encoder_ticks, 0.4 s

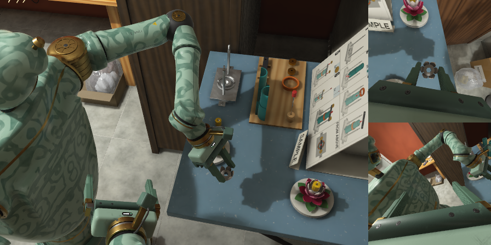R joints 62 25 -20 112 -90 115 -45, 344 -78 1223, -48 82 -31, 85 35 -40, 110. L joints 94 48 -101 122 -152 76 47, 510 159 952, 53 -15 -83, -29 -96 -1, 43. Torso joints 323. Camera 629 -407 1946, -22 56 -80, 96 29 -7
2751,2338,1825,3317,1019,3355,1533,110,3118,2597,898,3433,316,2909,2578,43,323

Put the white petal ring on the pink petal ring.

2752,2338,1825,3316,1019,3356,1533,110,3168,2841,884,3554,455,2802,2380,33,322
